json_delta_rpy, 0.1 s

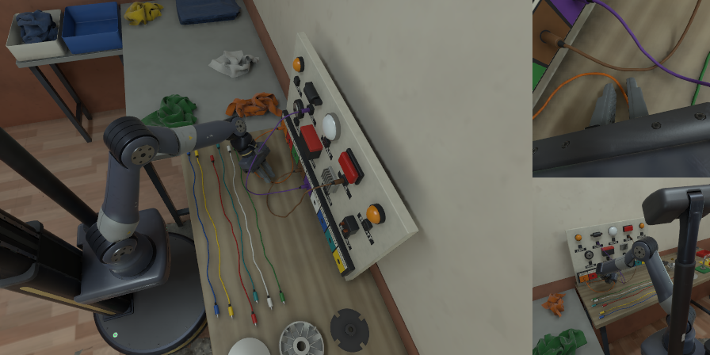R 585 113 36, 45 -48 -75, -74 -68 -1, 18. Base. Camera 394 -395 925, 17 49 -86, 96 -27 4

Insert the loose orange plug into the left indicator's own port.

{"arm": {"position": {"x": 0.0, "y": -0.5, "z": -6.2}}}
